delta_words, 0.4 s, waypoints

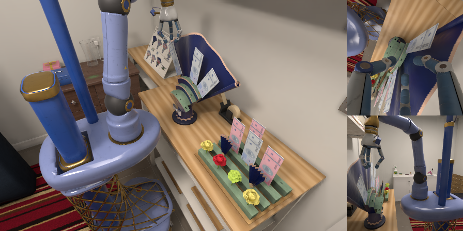R -19 331 962, 8 100 0, 89 -7 45, 39, tips 0 -28 146, 24 14 146, -24 14 146. Base. Camera 754, -1 65 76, 100 2 0

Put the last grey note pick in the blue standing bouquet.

R right 51 down 24 near 142 tipaway 2 ccw 1 tipleft 2 open 1t500500500i500500500m500500500 B500500500
